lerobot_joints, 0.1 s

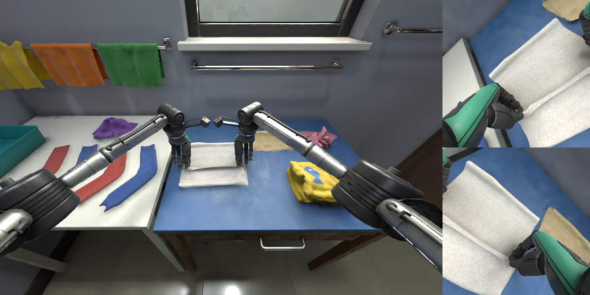R joints 72 16 -62 62 53 -87 35, 591 -75 781, -48 -2 -88, 88 5 -48, 0, tips 16 42 125, 22 50 126, 8 52 126, -12 47 122, -28 48 110. L joints 70 27 -61 72 54 -88 41, 577 137 784, -48 -2 -88, -87 -6 48, 0, tips 17 -41 125, 22 -54 127, 4 -47 123, -13 -47 122, -28 -49 109. Torso joints 205. Base. Head 0 33. Camera 165 0 1258, 73 0 -68, 0 -100 0
{"right_j1.pos": 72.3, "right_j2.pos": 16.0, "right_j3.pos": -61.9, "right_j4.pos": 62.3, "right_j5.pos": 52.9, "right_j6.pos": -86.6, "right_j7.pos": 35.4, "right_grip.pos": 0, "right_thumb_x.pos": 15.7, "right_thumb_y.pos": 42.3, "right_thumb_z.pos": 124.6, "right_index_x.pos": 21.9, "right_index_y.pos": 50.0, "right_index_z.pos": 125.6, "right_middle_x.pos": 8.4, "right_middle_y.pos": 52.0, "right_middle_z.pos": 126.5, "right_ring_x.pos": -12.5, "right_ring_y.pos": 47.1, "right_ring_z.pos": 121.9, "right_little_x.pos": -27.5, "right_little_y.pos": 48.4, "right_little_z.pos": 109.6, "left_j1.pos": 69.7, "left_j2.pos": 26.7, "left_j3.pos": -60.8, "left_j4.pos": 72.3, "left_j5.pos": 54.4, "left_j6.pos": -88.5, "left_j7.pos": 40.7, "left_grip.pos": 0, "left_thumb_x.pos": 17.0, "left_thumb_y.pos": -41.2, "left_thumb_z.pos": 124.7, "left_index_x.pos": 21.5, "left_index_y.pos": -53.9, "left_index_z.pos": 126.6, "left_middle_x.pos": 4.3, "left_middle_y.pos": -47.0, "left_middle_z.pos": 123.4, "left_ring_x.pos": -12.7, "left_ring_y.pos": -46.5, "left_ring_z.pos": 122.0, "left_little_x.pos": -27.9, "left_little_y.pos": -48.8, "left_little_z.pos": 108.7, "t1.pos": 204.8, "forward.pos": 0.0, "left.pos": 0.0, "turn_left.pos": 0.0, "pan.pos": -0.1, "tilt.pos": 33.1}

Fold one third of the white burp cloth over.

{"right_j1.pos": 73.7, "right_j2.pos": 12.5, "right_j3.pos": -61.7, "right_j4.pos": 54.5, "right_j5.pos": 54.3, "right_j6.pos": -86.8, "right_j7.pos": 31.9, "right_grip.pos": 0, "right_thumb_x.pos": 20.2, "right_thumb_y.pos": 80.0, "right_thumb_z.pos": 103.1, "right_index_x.pos": 17.9, "right_index_y.pos": 28.1, "right_index_z.pos": 114.2, "right_middle_x.pos": 4.7, "right_middle_y.pos": 38.2, "right_middle_z.pos": 118.9, "right_ring_x.pos": -12.5, "right_ring_y.pos": 47.7, "right_ring_z.pos": 121.8, "right_little_x.pos": -27.5, "right_little_y.pos": 48.4, "right_little_z.pos": 109.6, "left_j1.pos": 71.1, "left_j2.pos": 23.5, "left_j3.pos": -60.9, "left_j4.pos": 65.4, "left_j5.pos": 55.7, "left_j6.pos": -89.2, "left_j7.pos": 37.6, "left_grip.pos": 0, "left_thumb_x.pos": 20.6, "left_thumb_y.pos": -78.8, "left_thumb_z.pos": 103.3, "left_index_x.pos": 18.8, "left_index_y.pos": -29.0, "left_index_z.pos": 114.6, "left_middle_x.pos": 4.8, "left_middle_y.pos": -40.5, "left_middle_z.pos": 119.9, "left_ring_x.pos": -12.7, "left_ring_y.pos": -46.5, "left_ring_z.pos": 122.0, "left_little_x.pos": -27.7, "left_little_y.pos": -49.6, "left_little_z.pos": 108.7, "t1.pos": 204.8, "forward.pos": 0.0, "left.pos": 0.0, "turn_left.pos": 0.0, "pan.pos": -0.1, "tilt.pos": 33.1}
